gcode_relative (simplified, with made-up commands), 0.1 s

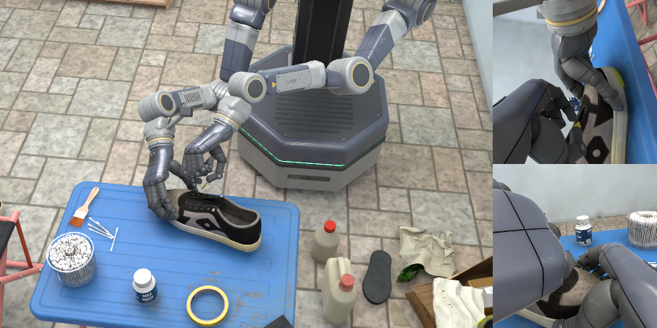R 669 -329 491, 45 59 -67, 88 -41 22, 75, tips 16 1 124, 21 91 125, 4 90 125, -13 88 122, -27 88 109. L 649 -282 537, 68 16 -71, -37 92 -14, 1, tips 18 -35 107, 19 -59 108, 6 -43 74, -10 -40 66, -22 -39 60. Camera 1400 -169 1518, -64 -2 -77, -7 100 3

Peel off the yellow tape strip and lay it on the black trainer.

T1 G91 G1 X0.0 Y0.0 Z0.0 A0.0 B0.0 C0.0 S59.5
T2 G91 G1 X0.0 Y0.0 Z0.0 A0.0 B0.0 C0.0 S0.5
